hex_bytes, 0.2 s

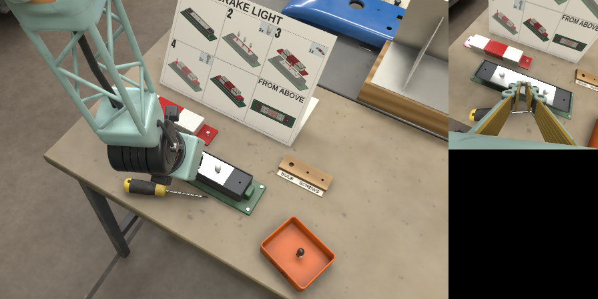R -57 814 513, 15 86 48, 96 -1 -29, 14. Camera 890, 2 83 55, 100 -3 0

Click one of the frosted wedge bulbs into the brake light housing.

7FE8047FF8008027FAF32
